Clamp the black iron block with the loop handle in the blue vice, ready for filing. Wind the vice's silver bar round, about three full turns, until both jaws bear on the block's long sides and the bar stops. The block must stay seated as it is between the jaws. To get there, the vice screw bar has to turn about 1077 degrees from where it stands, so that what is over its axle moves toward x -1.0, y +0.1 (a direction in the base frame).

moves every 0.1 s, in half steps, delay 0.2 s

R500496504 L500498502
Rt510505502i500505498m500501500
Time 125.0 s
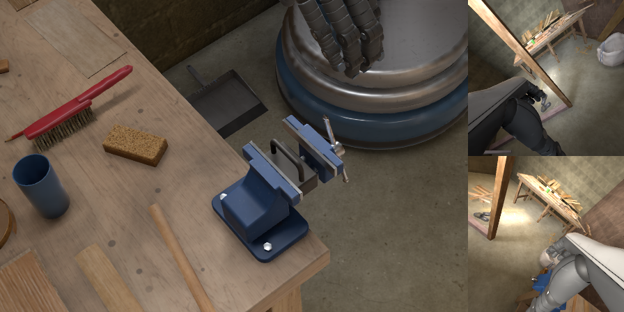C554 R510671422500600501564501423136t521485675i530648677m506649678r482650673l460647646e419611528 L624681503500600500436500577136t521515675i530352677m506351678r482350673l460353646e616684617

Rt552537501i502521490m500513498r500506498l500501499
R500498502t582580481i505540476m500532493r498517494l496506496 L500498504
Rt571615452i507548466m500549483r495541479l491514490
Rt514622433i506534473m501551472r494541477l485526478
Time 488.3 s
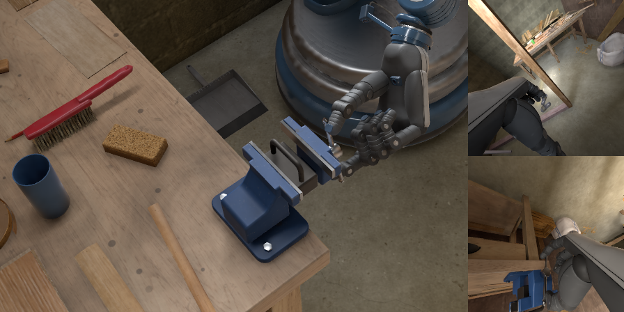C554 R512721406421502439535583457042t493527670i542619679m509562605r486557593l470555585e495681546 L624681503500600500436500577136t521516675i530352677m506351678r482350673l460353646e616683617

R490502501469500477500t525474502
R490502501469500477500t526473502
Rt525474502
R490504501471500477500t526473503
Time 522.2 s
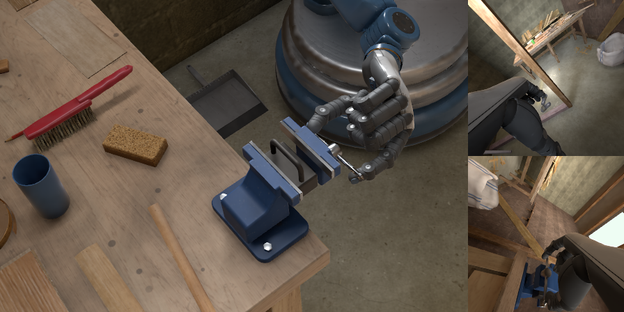C554 R512724406421502439559473424044t491526670i537620679m509562605r486557593l470555585e490681553 L624681503500600500436500577136t521516675i530352677m506351678r482350673l460353646e616683617

R488494501475500489500t526474502
Rt527474503
R488494501473500489500t526474503
Rt527474503i464521493
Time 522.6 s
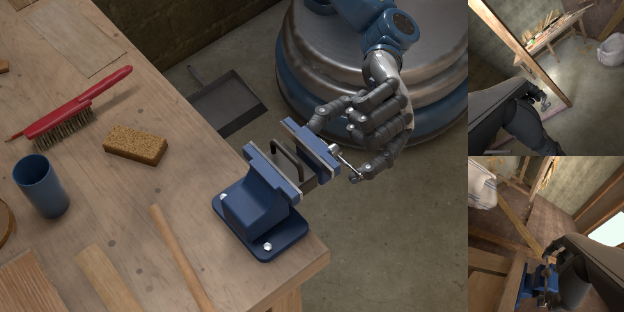C554 R512724406421501439559472424044t491526670i537620679m509562605r486557593l470555585e490681552 L624681503500600500436500577136t521516675i530352677m506351678r482350673l460353646e616683617

Rt526475503
R486494501475500489500t527474503
R486494501473500489500t526474502i464522492
Rt527474502
R488494501473500489500t526474502
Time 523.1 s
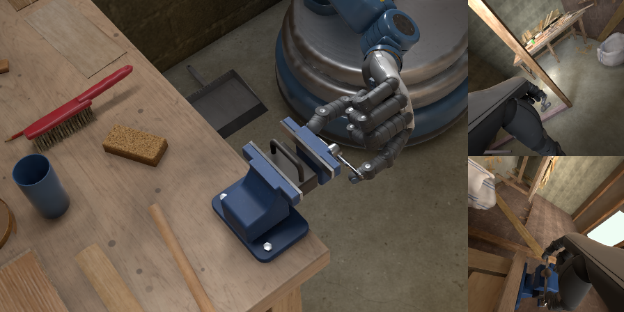C554 R512724406421502439558470424044t491526670i537620679m509562605r486557593l470555585e490681552 L624681503500600500436500577136t521516675i530352677m506351678r482350673l460353646e616683617

Rt527474503
Rt526473503
R488494501473500489500t527474503
Rt526474502
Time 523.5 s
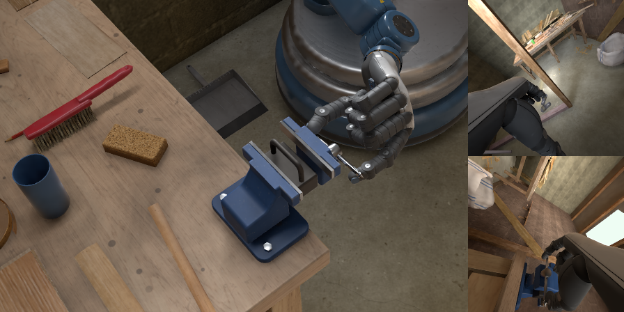C554 R512724406421501438558469425043t491526670i537620679m509562605r486557593l470555585e490680552 L624681503500600500436500577136t521516675i530352677m506351678r482350673l460353646e616683617

R486494501473500489500t527474502
Rt526474502
R488494501473500489500t527473503
Rt526474503
